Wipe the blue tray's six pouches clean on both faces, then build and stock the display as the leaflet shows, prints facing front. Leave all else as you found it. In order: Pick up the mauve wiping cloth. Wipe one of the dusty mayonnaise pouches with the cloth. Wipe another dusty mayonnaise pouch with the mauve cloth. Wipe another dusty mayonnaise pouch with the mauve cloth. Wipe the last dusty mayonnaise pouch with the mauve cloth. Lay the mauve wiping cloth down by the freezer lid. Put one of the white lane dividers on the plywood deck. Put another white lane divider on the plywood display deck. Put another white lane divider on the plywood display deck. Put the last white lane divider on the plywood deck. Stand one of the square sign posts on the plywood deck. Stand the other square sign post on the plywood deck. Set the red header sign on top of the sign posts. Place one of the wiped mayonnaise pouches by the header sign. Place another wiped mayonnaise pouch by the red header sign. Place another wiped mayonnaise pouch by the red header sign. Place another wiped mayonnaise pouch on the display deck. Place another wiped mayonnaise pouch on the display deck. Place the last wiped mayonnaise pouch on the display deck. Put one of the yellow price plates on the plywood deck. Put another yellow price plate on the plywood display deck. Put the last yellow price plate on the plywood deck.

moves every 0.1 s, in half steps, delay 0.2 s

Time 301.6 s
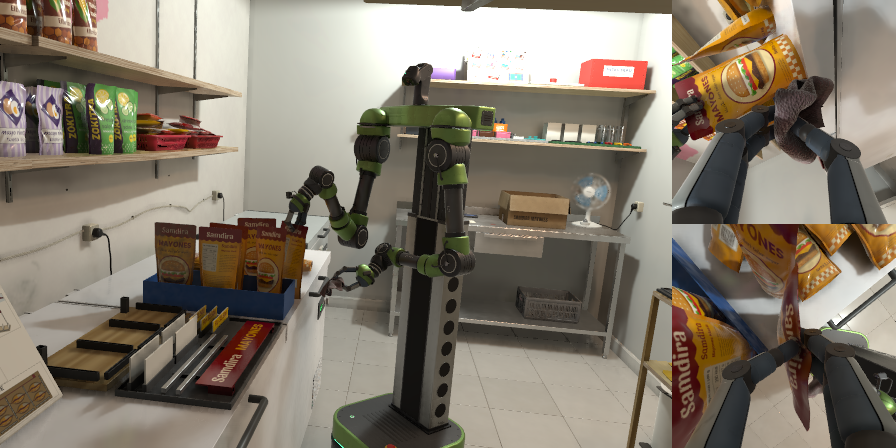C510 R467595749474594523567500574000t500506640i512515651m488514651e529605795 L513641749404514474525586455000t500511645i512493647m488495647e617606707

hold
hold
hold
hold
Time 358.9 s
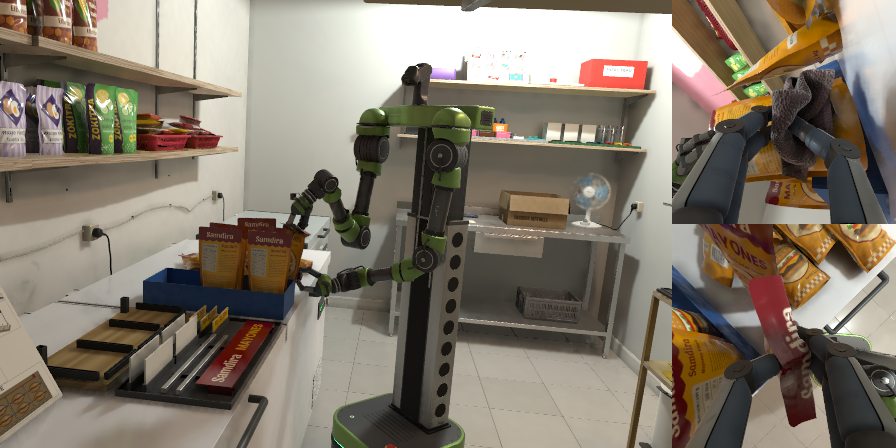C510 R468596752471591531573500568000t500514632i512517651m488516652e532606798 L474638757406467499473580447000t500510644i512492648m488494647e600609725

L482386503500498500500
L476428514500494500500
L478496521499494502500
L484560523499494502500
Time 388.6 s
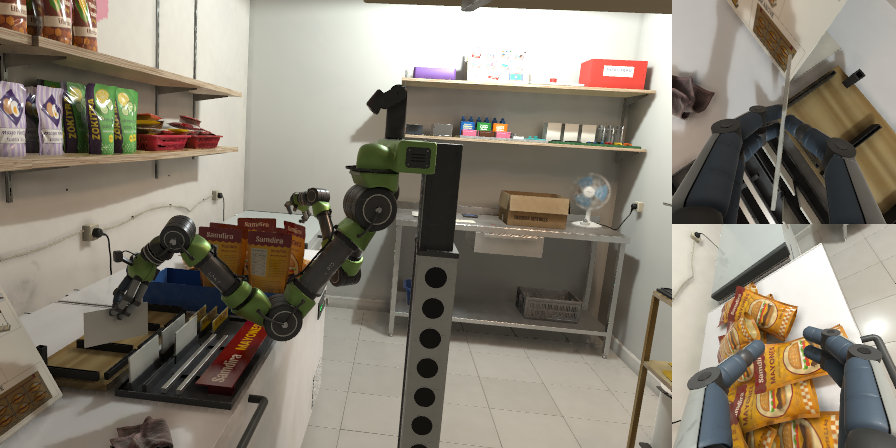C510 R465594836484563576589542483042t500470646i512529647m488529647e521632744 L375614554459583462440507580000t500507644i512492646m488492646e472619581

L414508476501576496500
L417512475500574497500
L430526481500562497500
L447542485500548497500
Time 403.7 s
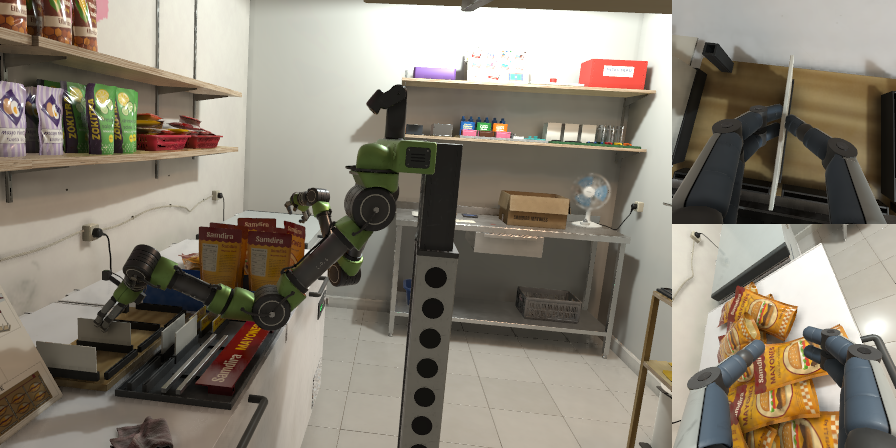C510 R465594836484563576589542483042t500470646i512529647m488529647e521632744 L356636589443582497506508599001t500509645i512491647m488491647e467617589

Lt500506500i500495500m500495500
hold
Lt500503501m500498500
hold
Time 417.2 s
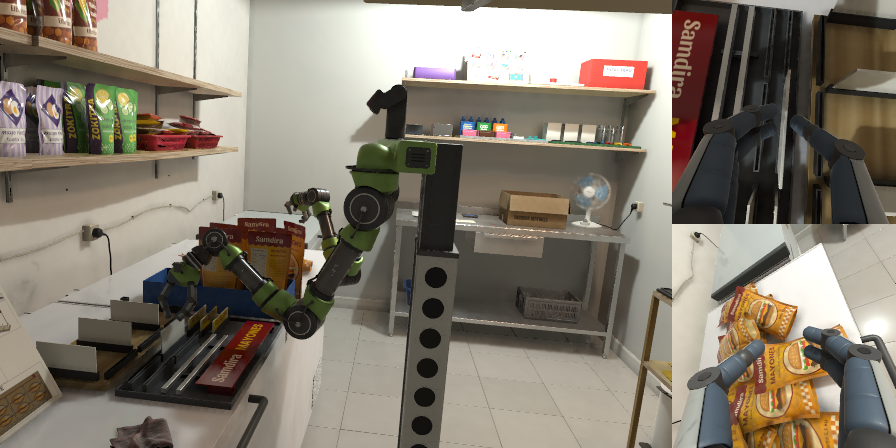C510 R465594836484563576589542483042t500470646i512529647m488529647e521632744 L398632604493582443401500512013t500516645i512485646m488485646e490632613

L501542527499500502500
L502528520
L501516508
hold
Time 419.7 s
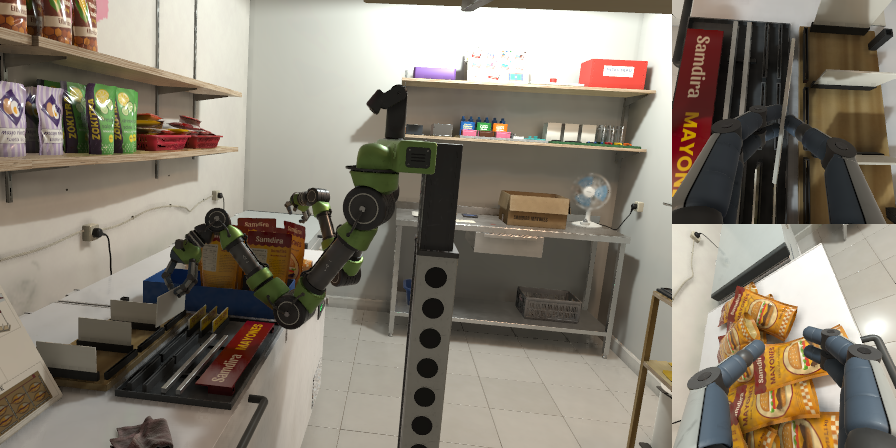C510 R465594836484563576589542483042t500470646i512529647m488529647e521632744 L396613614487582444403501523000t500507644i512492646m488491646e480626619

L450486599499574494500
L450492601499574494500
L449494600499574494500
L447494602501574496500
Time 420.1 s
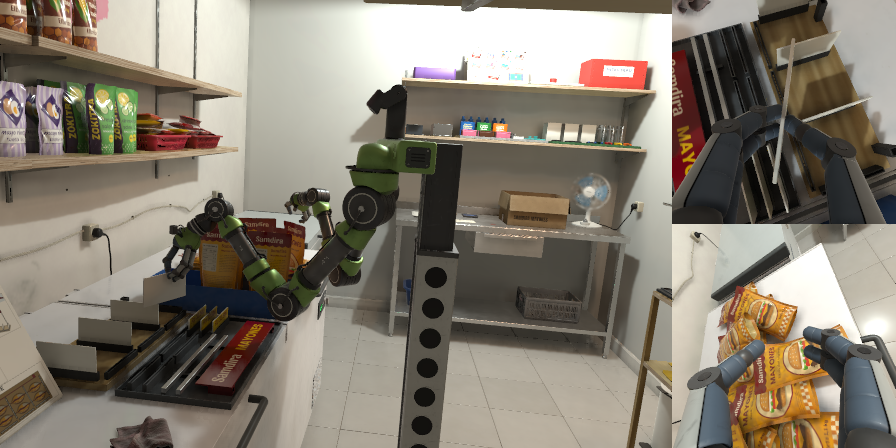C510 R465594836484563576589542483042t500470646i512529647m488529647e521632744 L386610632467582453423505563000t500507644i512492646m488491646e477623622

L447494602501576496500
L447494602501576496500
L447496599499576494500
L447496599501576493500
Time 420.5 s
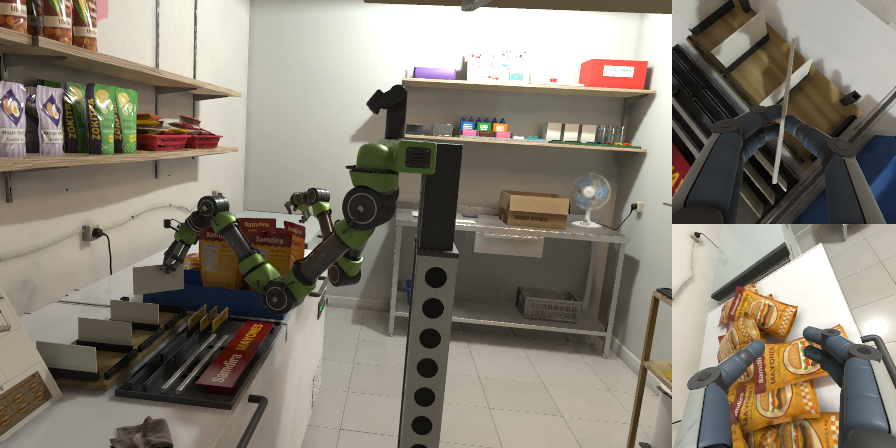C510 R465594836484563576589542483042t500470646i512529647m488529647e521632744 L377609650453583470457508590000t500507644i512492646m488491646e472618625

L447500596501574493500
L454518584501564496500
L462542568503552497500
L478568542501534498500
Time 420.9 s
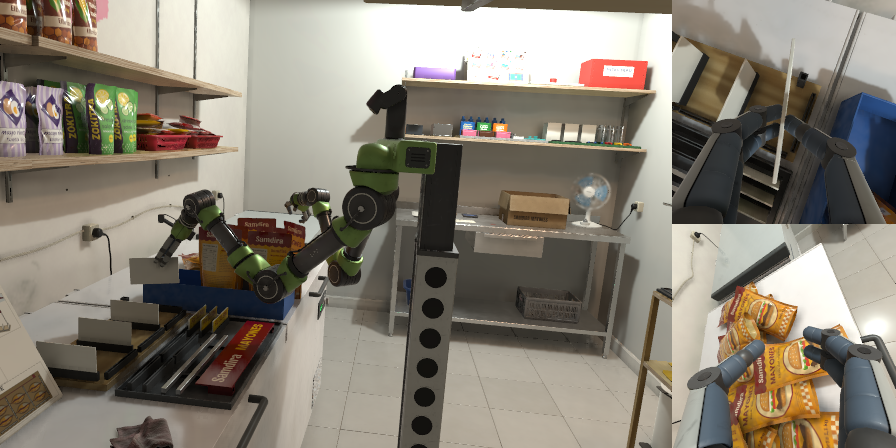C510 R465594836484563576589542483042t500470646i512529647m488529647e521632744 L368610667448585489495510599000t500507644i512492646m488491646e464610627

L489580520
L499580504
L501568498
L503544497t500482490i500517491
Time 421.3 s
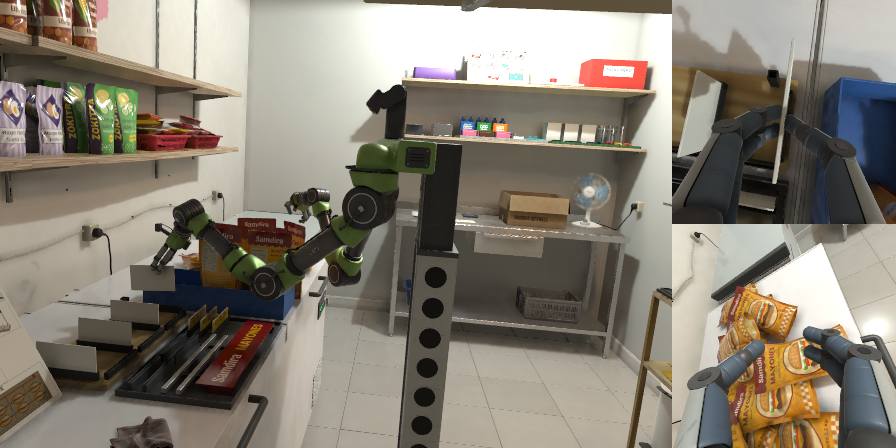C510 R465594836484563576589542483042t500470646i512529647m488529647e521632744 L366621671448585495506509599000t500507644i512492646m488491646e465611627

hold
L501506498
hold
hold
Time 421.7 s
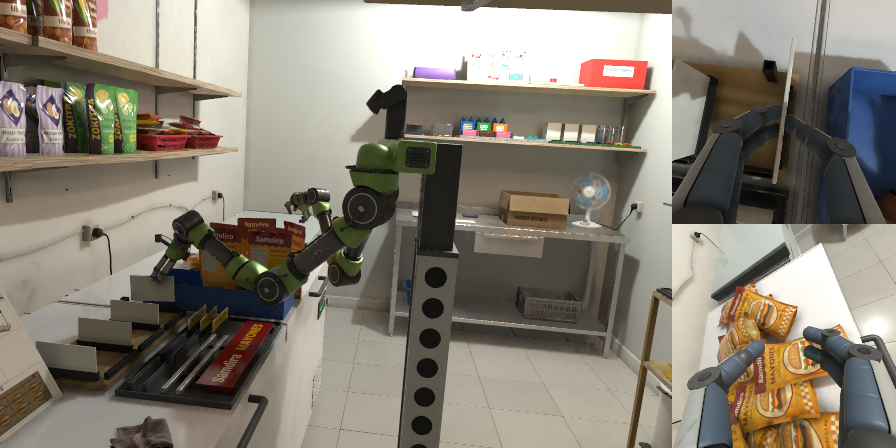C510 R465594836484563576589542483042t500470646i512529647m488529647e521632744 L366627671448585496506509599000t500507644i512492646m488491646e467613626

L503498497
hold
hold
L503496497
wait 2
L503502497503502500500
L504508498504502498500
L503516497504502498500
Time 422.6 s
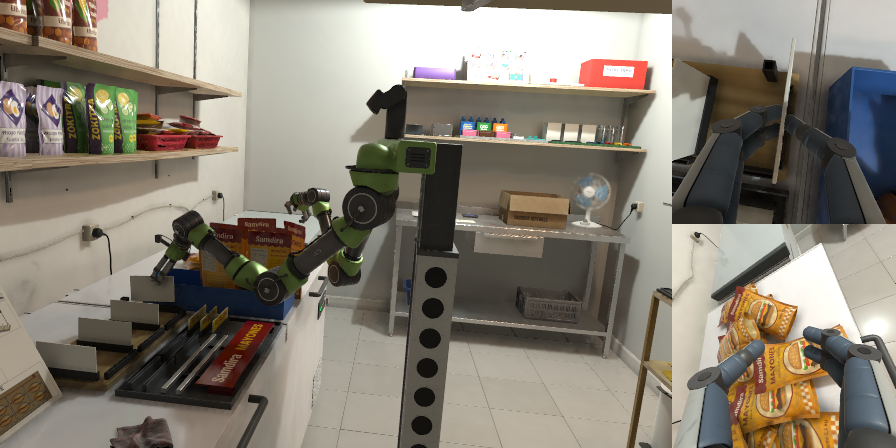C510 R465594836484563576589542483042t500470646i512529647m488529647e521632744 L366627671448585496507509599000t500507644i512492646m488491646e467614626

L501518498
L498514499
L496508499
L498506499500500503500
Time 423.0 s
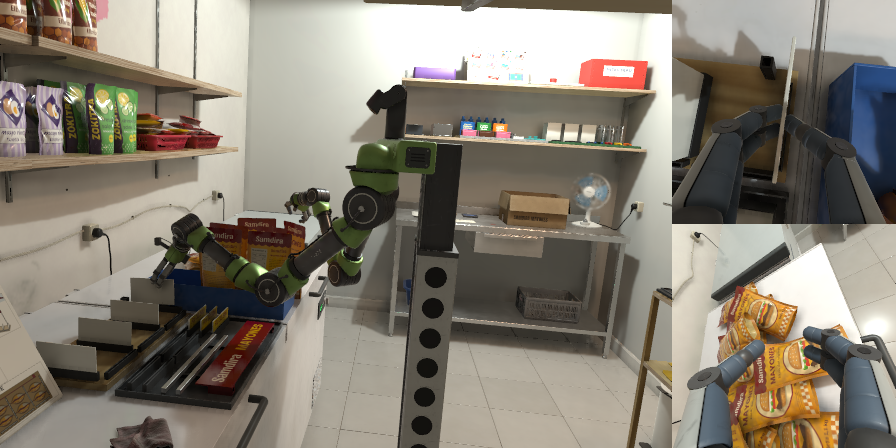C510 R465594836484563576589542483042t500470646i512529647m488529647e521632744 L366630671448586498508507599000t500507644i512492646m488491646e467614625

L501504498502500504500
L505506497501500506500
L507508498501500506500
L508510496501500506500
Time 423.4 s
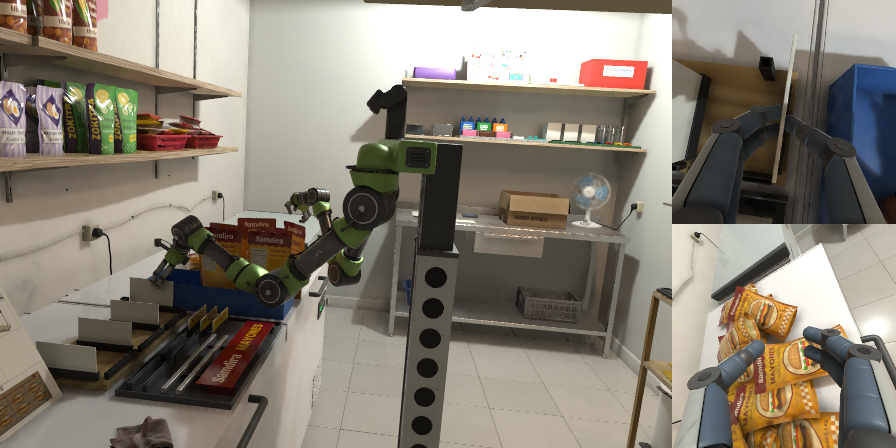C510 R465594836484563576589542483042t500470646i512529647m488529647e521632744 L365631671446584498507507599000t500507644i512492646m488491646e468615625

L510512498501500506500t500483491i500517492m500517492
L508514496501500506500
L508518496
hold
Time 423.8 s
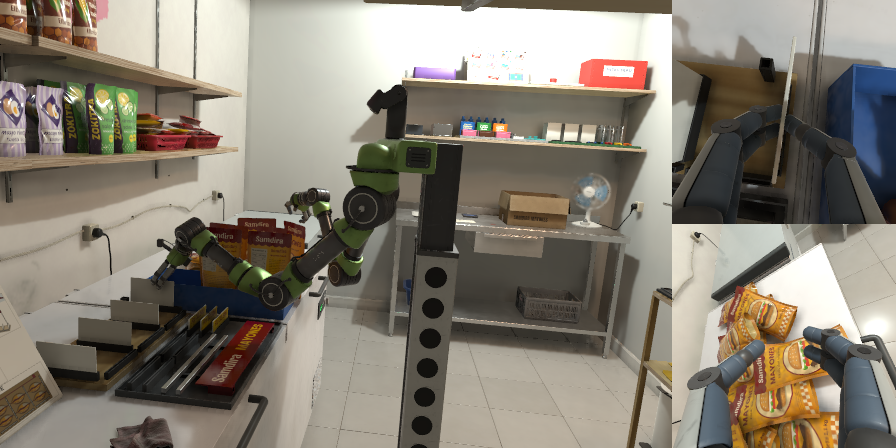C510 R465594836484563576589542483042t500470646i512529647m488529647e521632744 L366632671443582499507507600000t500507644i512492646m488491646e471617624

hold
hold
L503500497500500500500
hold
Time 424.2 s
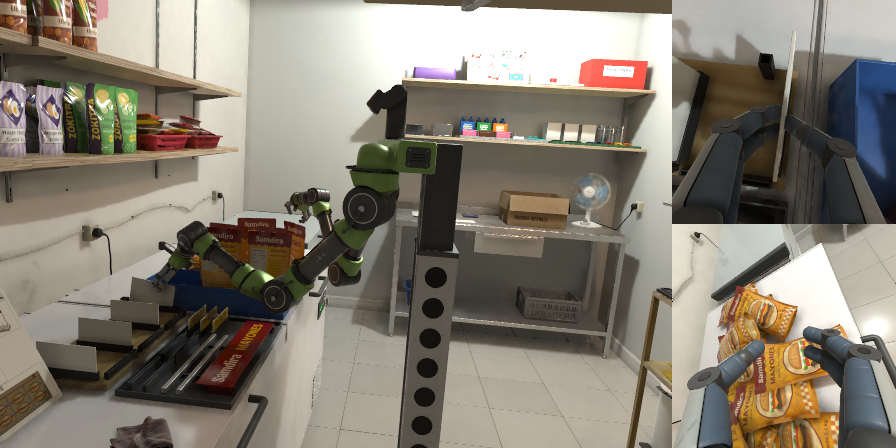C510 R465594836484563576589542483042t500470646i512529647m488529647e521632744 L367633671442582499507507600000t500507644i512492646m488491646e472619624

hold
hold
L498488499499500494500
L497476497499500492500
L494466498499500489500
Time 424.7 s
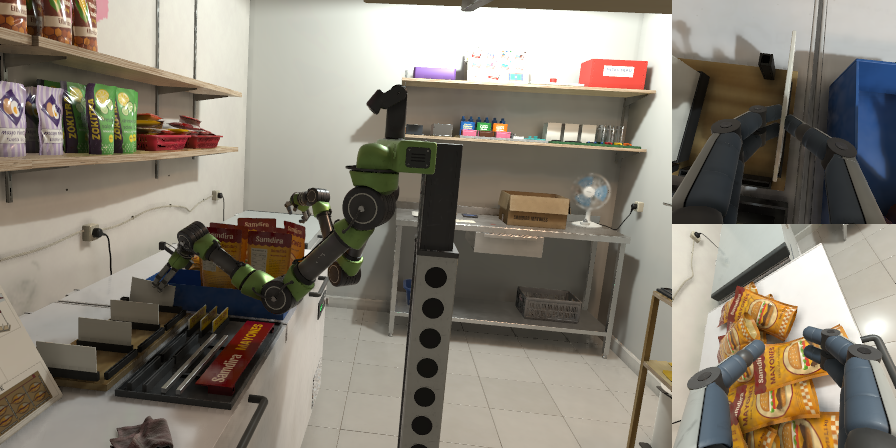C510 R465594836484563576589542483042t500470646i512529647m488529647e521632744 L367633671442582499507507600000t500507644i512492646m488491646e472619624

L497466497499502489500
L497472497499502492500
L501484498499500494500
hold
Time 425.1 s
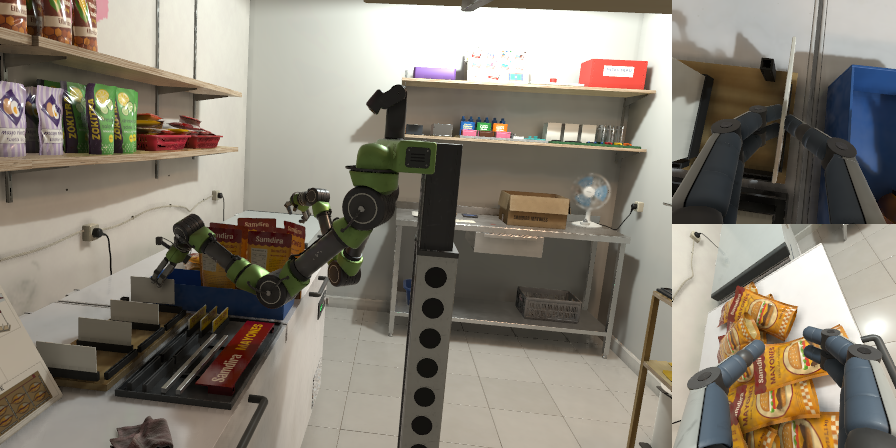C510 R465594836484563576589542483042t500470646i512529647m488529647e521632744 L366628671447585498508507599000t500507644i512492646m488491646e467614625

hold
hold
hold
hold
hold
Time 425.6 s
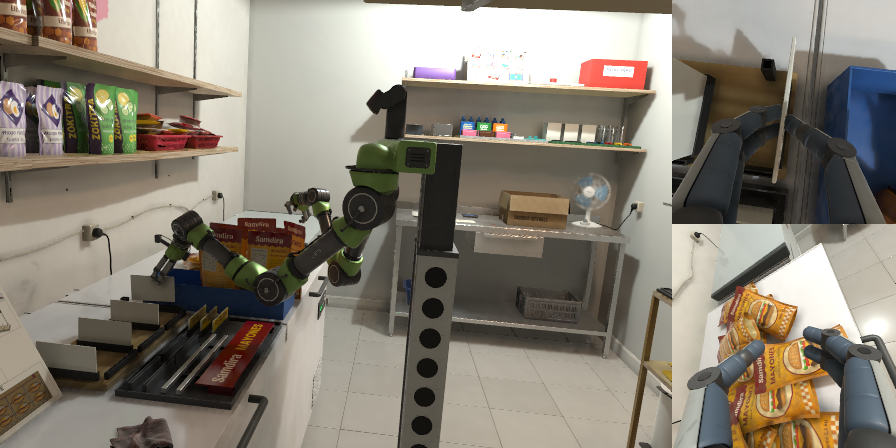C510 R465594836484563576589542483042t500470646i512529647m488529647e521632744 L366627671448586498508507599000t500507644i512492646m488491646e467614625

L501500498
hold
hold
L501498498
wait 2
L501508498499500502500
L501516498
L498520499499498502500
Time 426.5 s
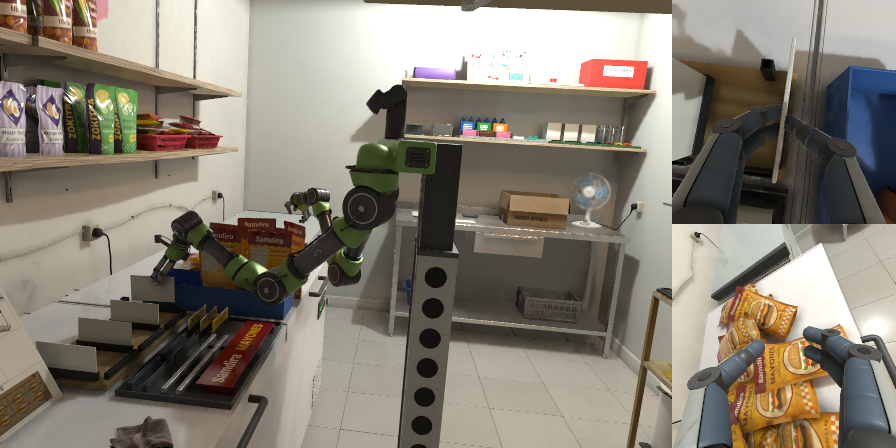C510 R465594836484563576589542483042t500470646i512529647m488529647e521632744 L366627671448586498508507599000t500507644i512492646m488491646e467614625

L494516498499498502500
L497510497
L501506498499500504500
L505506497501500506500
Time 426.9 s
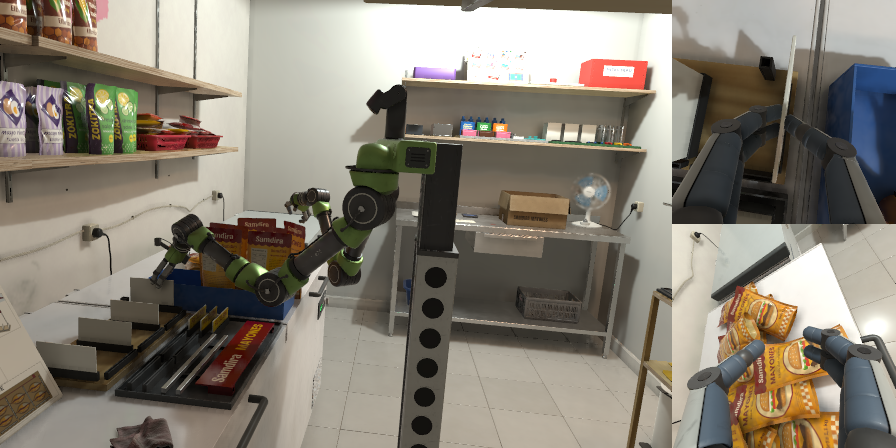C510 R465594836484563576589542483042t500470646i512529647m488529647e521632744 L365631671448585497507508599000t500507644i512492646m488491646e467614625

L505506497501500508500
L507506495t500484492i500518491m500518491
L508506496501500506500
L507506498501500506500
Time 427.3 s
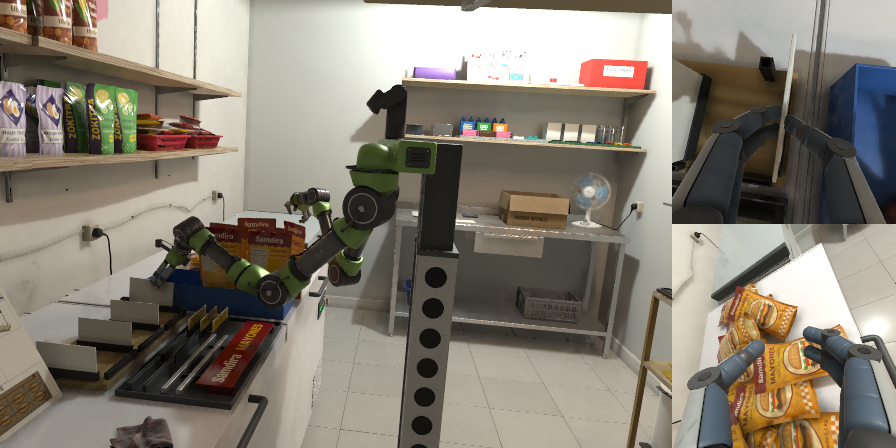C510 R465594836484563576589542483042t500470646i512529647m488529647e521632744 L365631671445583497506508599000t500507644i512492646m488491646e470616625

L507508498501500506500
hold
hold
hold
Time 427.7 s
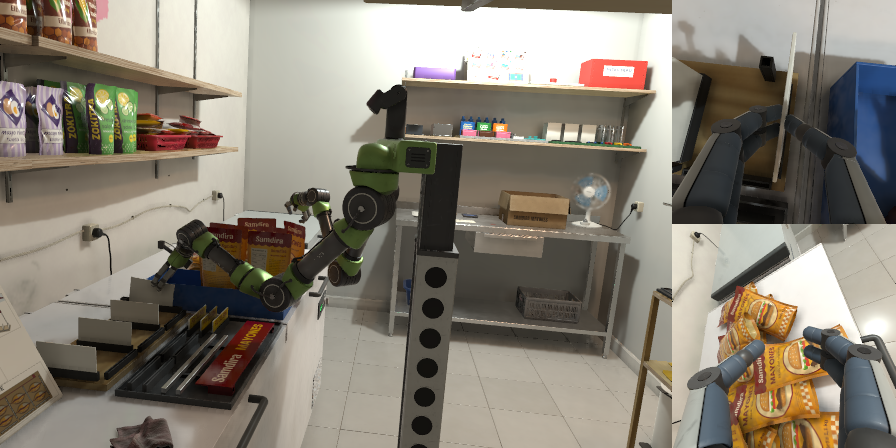C510 R465594836484563576589542483042t500470646i512529647m488529647e521632744 L366633671442581497506508599000t500507644i512492645m488492646e472618624

hold
L498490499499500494500
L497478497499500492500
L494466498499500489500
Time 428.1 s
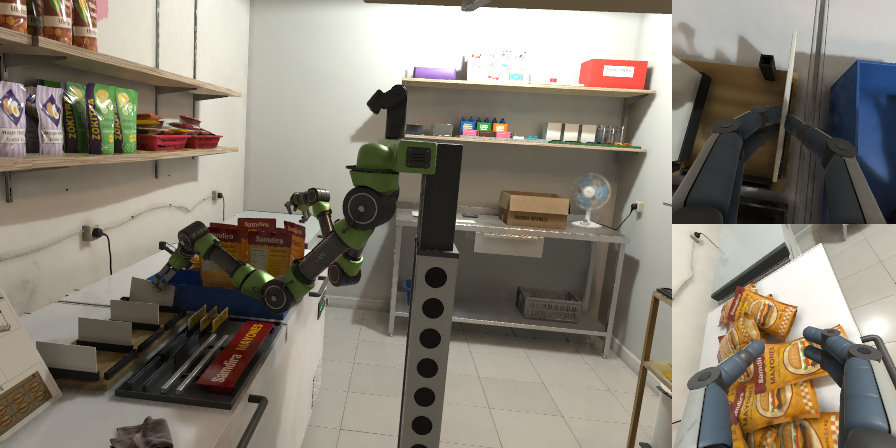C510 R465594836484563576589542483042t500470646i512529647m488529647e521632744 L366632671442582497506508599000t500507644i512492645m488492646e472618624

L497466497499500489500
L500472497499500492500
L501484498499500494500
hold
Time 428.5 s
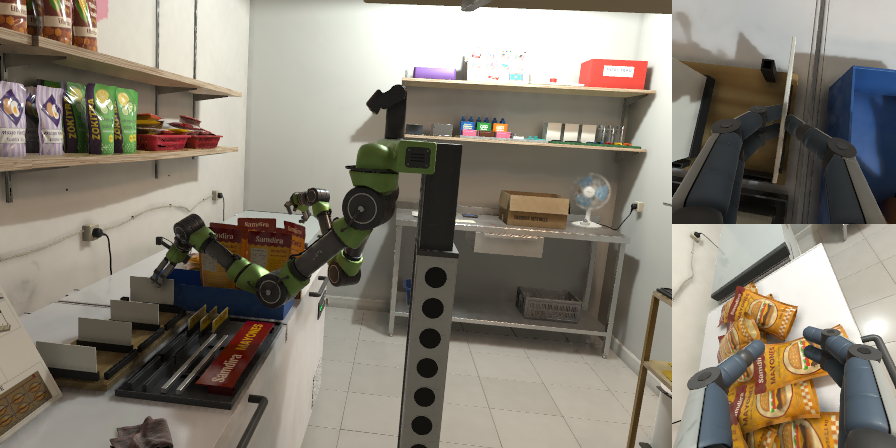C510 R465594836484563576589542483042t500470646i512529647m488529647e521632744 L366628671447585496507508599000t500507644i512492646m488492646e468614626

hold
L503498497
hold
L503504497
L503514497503500500500
L500520497
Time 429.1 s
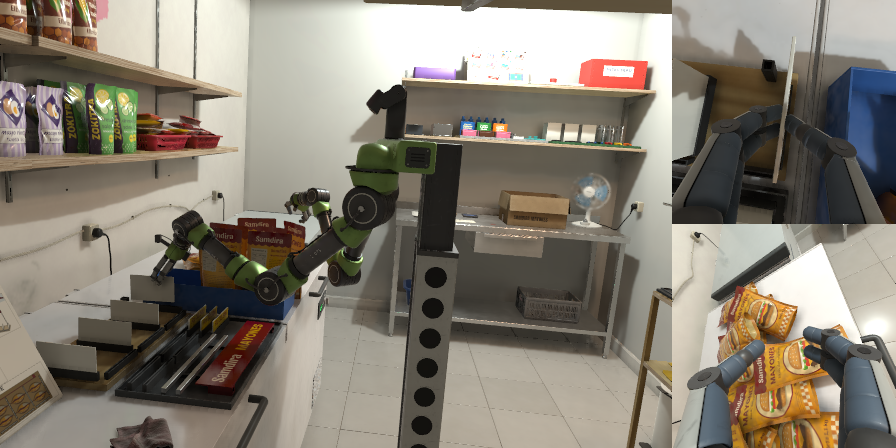C510 R465594836484563576589542483042t500470646i512529647m488529647e521632744 L366627671448585496507509599000t500507644i512492646m488492646e467613626

L497518497
L496512499502502501500
L500508497502502504500
L504506498501500506500
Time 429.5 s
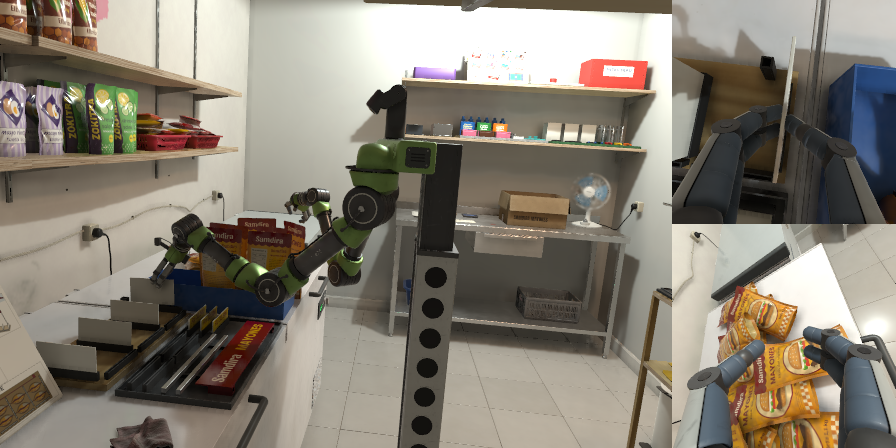C510 R465594836484563576589542483042t500470646i512529647m488529647e521632744 L365630671448585497507507599000t500507644i512492646m488492646e467614625

L507506498501500506500
L507506498501500506500
L508506496501500506500
L508506496501500506500
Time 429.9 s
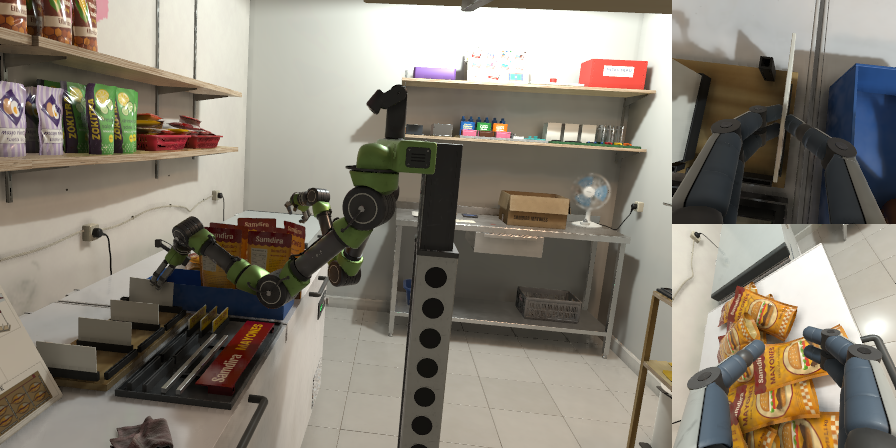C510 R465594836484563576589542483042t500470646i512529647m488529647e521632744 L365631671445584498507507599000t500507644i512492646m488492646e469616625

L505508497501500506500
L505508497501500506500
hold
hold
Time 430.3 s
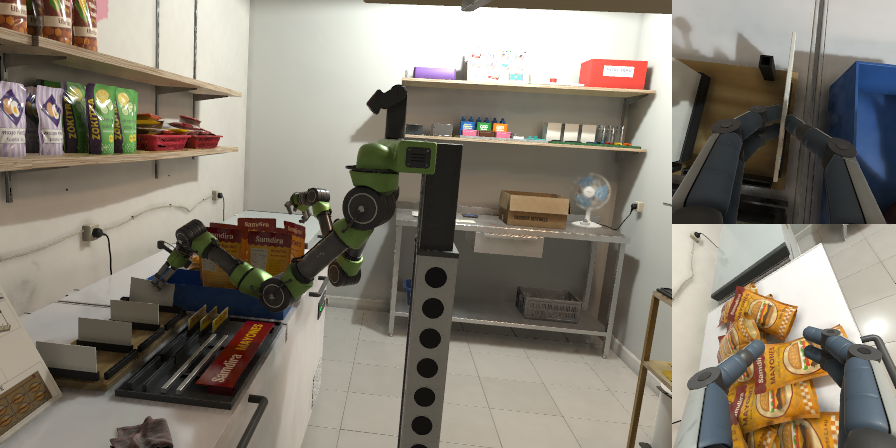C510 R465594836484563576589542483042t500470646i512529647m488529647e521632744 L366632671442582498507507600000t500507644i512492645m488492646e472618624

hold
L501514498
L501524498t500488494i500513494m500514493
L501524498t500496498i500504498m500505498
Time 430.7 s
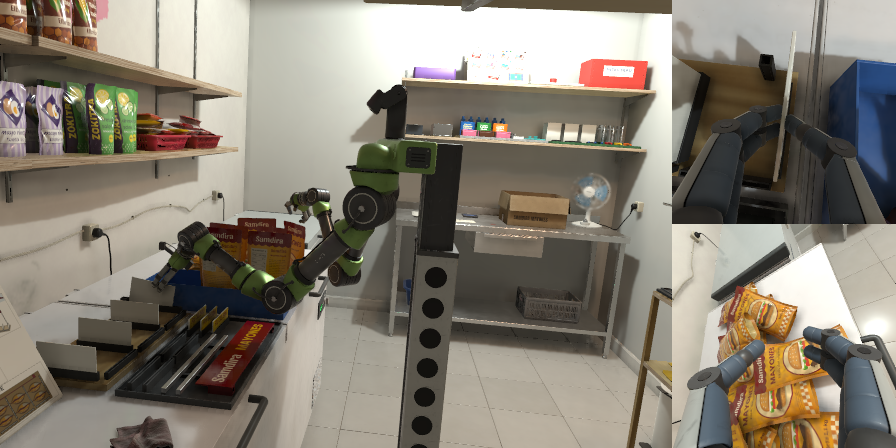C510 R465594836484563576589542483042t500470646i512529647m488529647e521632744 L367633671441581498507507600000t500507644i512492645m488492646e473619624

Lt500501500i500499500m500499500
L501518496t500502500i500498500m500498500
Lt500503500i500497500m500497500
Lt500504500i500496500m500496500
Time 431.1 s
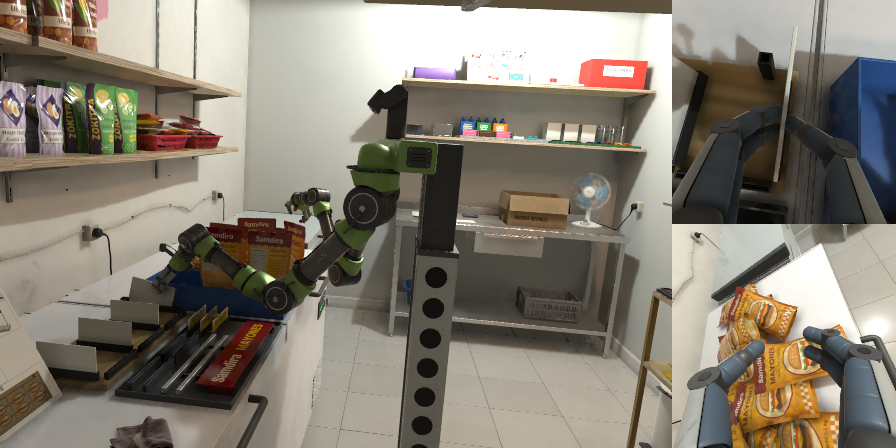C510 R466594836484563576589542483042t500470646i512529647m488529647e521632744 L367636671441581498507507600001t500509644i512491646m488491646e473620624

hold
Lt500503500m500497500
Lt500503501i500498501
hold
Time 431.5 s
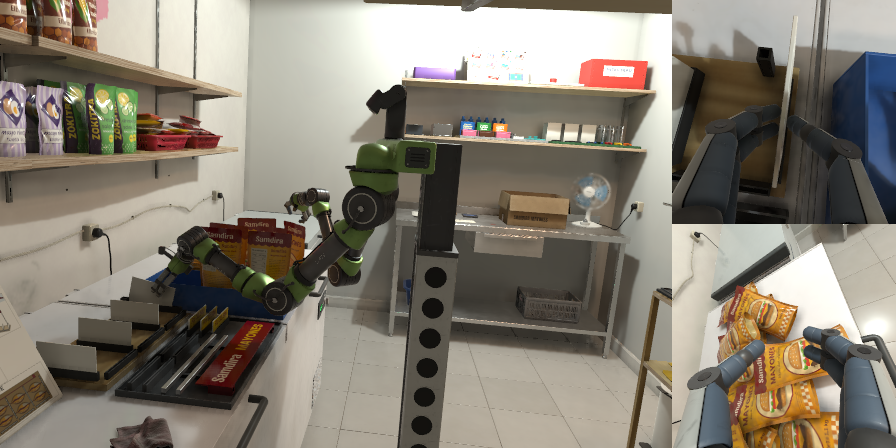C510 R465594836484563576589542483042t500470646i512529647m488529647e521632744 L366637671442581498507507600008t500513644i512487646m488487646e473620623

Lt500502501m500499500
hold
L501498498t500501500
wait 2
Lt500495500i500505500m500504500
hold
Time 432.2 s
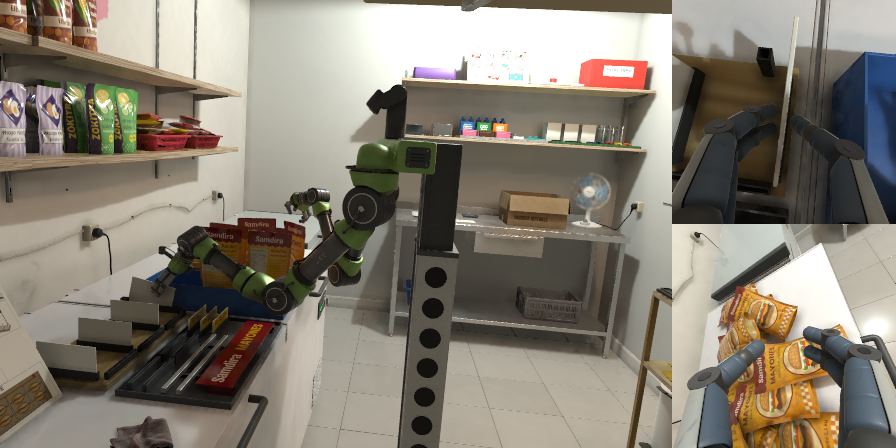C510 R465594836484563576589542483042t500470646i512529647m488529647e521632744 L366636671442581498507507600013t500516645i512486646m488485646e473620624

Lm500504500
Lt500495500i500505500m500505500
Lt500495500i500505500m500505500
Lt500495500i500505500m500505500
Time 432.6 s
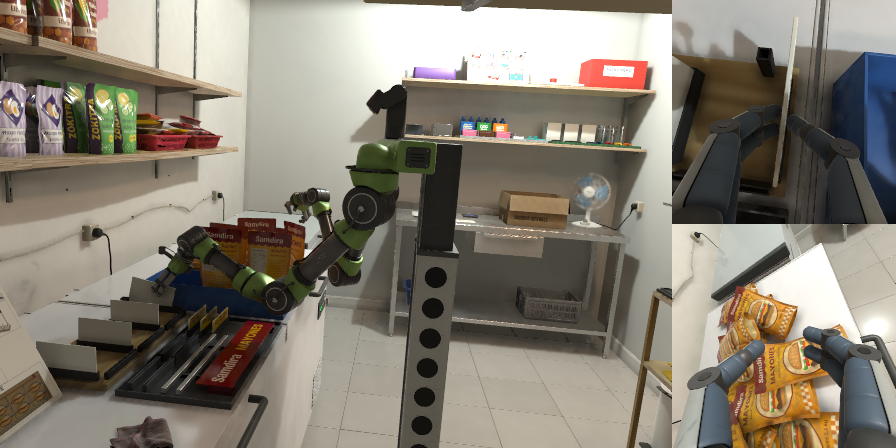C510 R465594836484563576589542483042t500470646i512529647m488529647e521632744 L366636671442581498507507600003t500511645i512490647m488490646e473620624

Lt500498499i500501499m500501499
Lt500491495i500507496m500506497
Lt500483490i500513493m500512493
Lt500478487i500518491m500517491
Lt500480489
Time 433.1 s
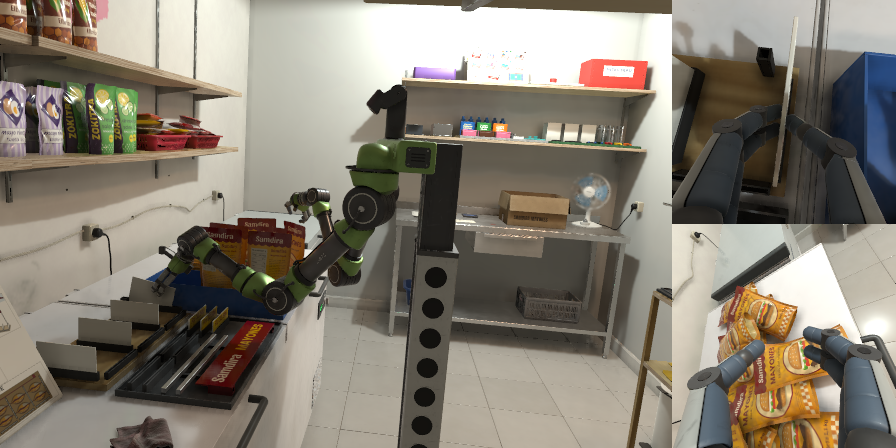C510 R465594836484563576589542483042t500470646i512529647m488529647e521632744 L366637671442581498507507600000t500508645i512492646m488492646e473620624

Lm500516493
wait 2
L505492497499500494500
L508486496499500489500
L511482496498500483500
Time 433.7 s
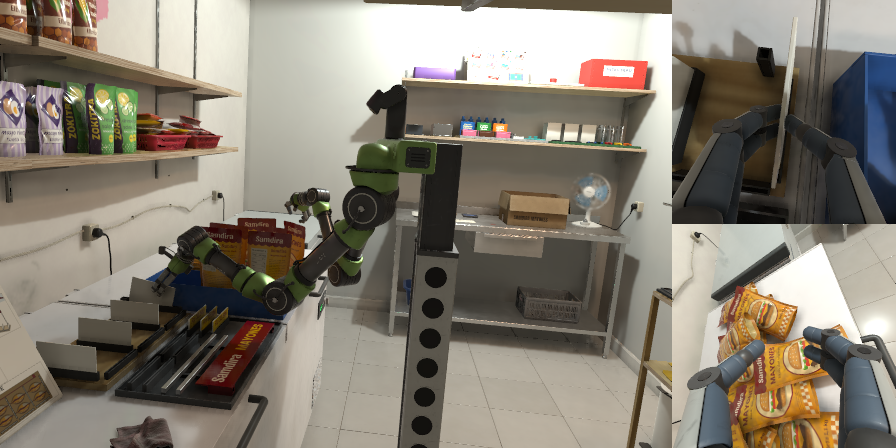C510 R465594836484563576589542483042t500470646i512529647m488529647e521632744 L366637671442581498507507600000t500507644i512492646m488492646e473619624

L513480497500500482500
L513480497498500480500
L513480497498500480500
L513478497497500482500
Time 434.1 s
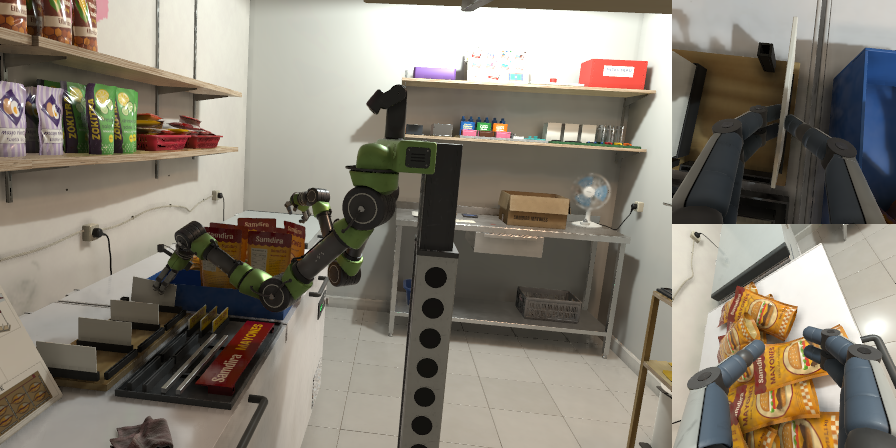C510 R465594836484563576589542483042t500470646i512529647m488529647e521632744 L368634671449586497507507599000t500507644i512492646m488492646e469616625

L514480496497500482500
L513480497498500483500
L511482496498500483500
L508486496
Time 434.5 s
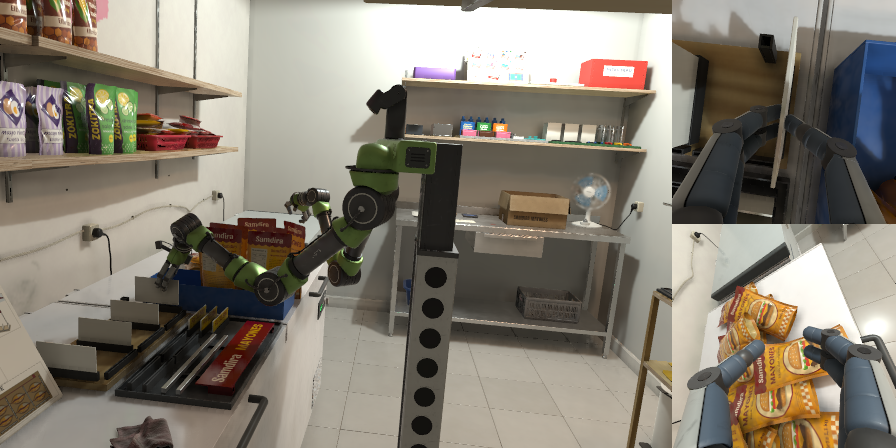C510 R465594836484563576589542483042t500470646i512529647m488529647e521632744 L370631670459591496508508599000t500507644i512492646m488492646e465612626

hold
hold
hold
hold
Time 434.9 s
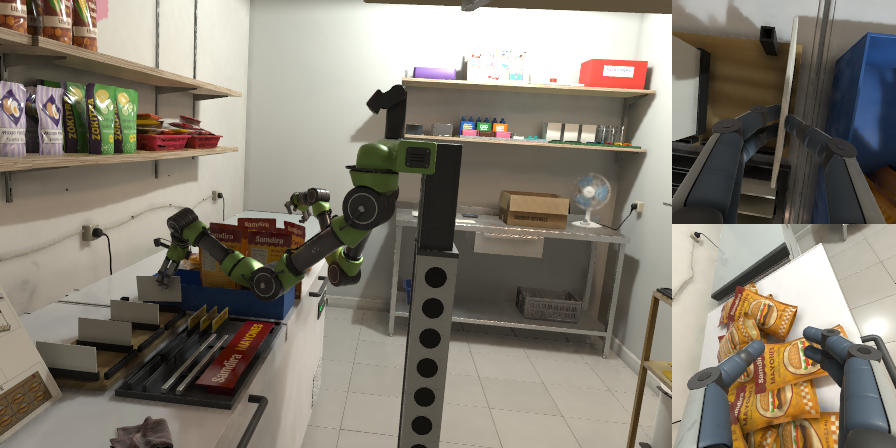C510 R465594836484563576589542483042t500470646i512529647m488529647e521632744 L371630670465593495509508599000t500507644i512492646m488492646e464610626

L503504500497500500500
L503510500496498502500
L503516500
L501518498
L498514499
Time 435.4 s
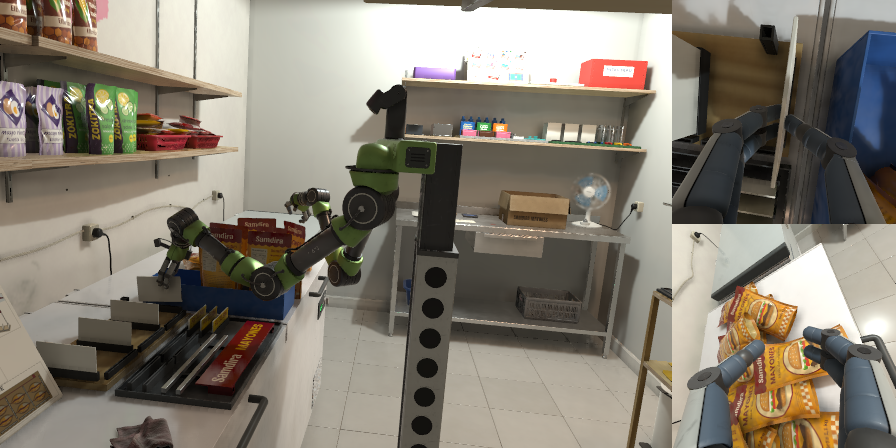C510 R465594836484563576589542483042t500470646i512529647m488529647e521632744 L371631670464593494508510599000t500507644i512492646m488492646e464611627

L496508499
L497504497500500503500
L501504498
L505504497501500506500
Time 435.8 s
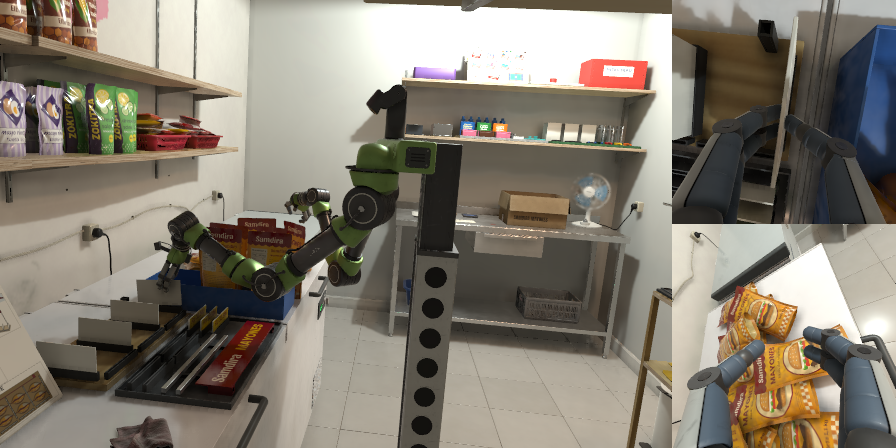C510 R465594836484563576589542483042t500470646i512529647m488529647e521632744 L371633671464593493508510599000t500507644i512492646m488492646e464611627

L507506498502500507500
L507506498502500507500
L507506498502500507500
L507506498501500506500t500482490i500518491m500517492
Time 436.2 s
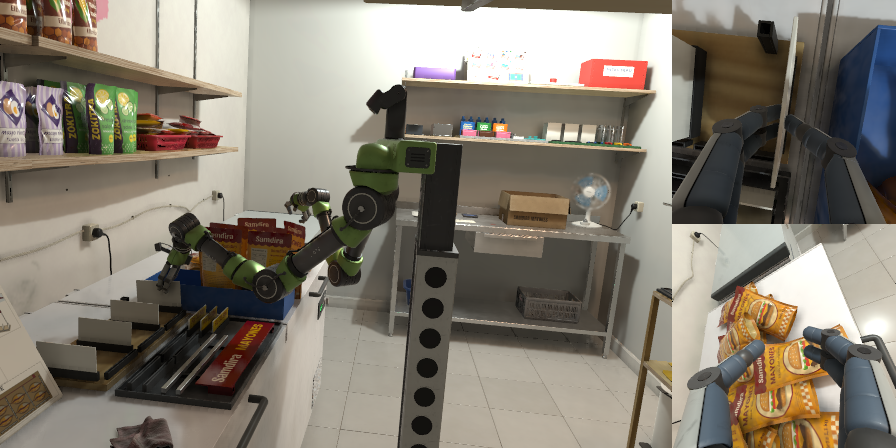C510 R465594836484563576589542483042t500470646i512529647m488529647e521632744 L371634671461592493507510599000t500507644i512492646m488492646e467613626

L508508496501500506500
hold
L505502497
hold
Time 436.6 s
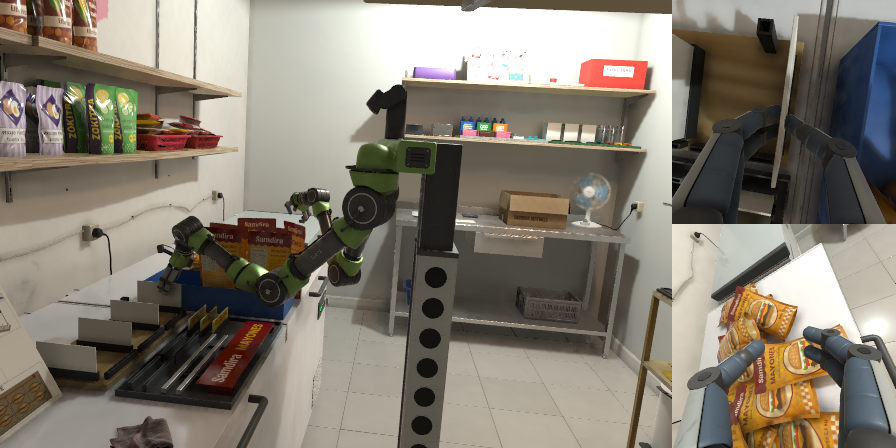C510 R465594836484563576589542483042t500470646i512529647m488529647e521632744 L372636670458591494507510599000t500507644i512492646m488492646e469615626

hold
hold
L501512498
L501522498t500486493i500513494m500513494
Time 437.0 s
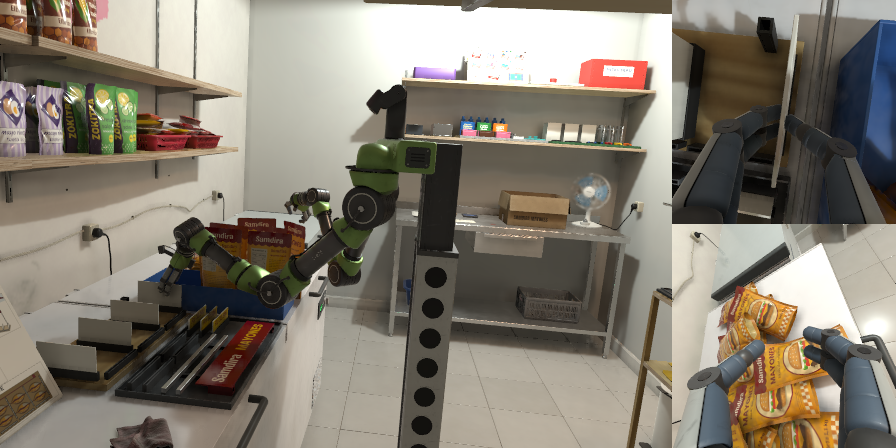C510 R465594836484563576589542483042t500470646i512529647m488529647e521632744 L372636670458590494507510599000t500507644i512492646m488492646e469616625

L503522497t500495498i500505498m500504498
Lt500501500i500499500m500499500
Lt500502500i500498500m500498500
Lt500503500i500497500m500497500
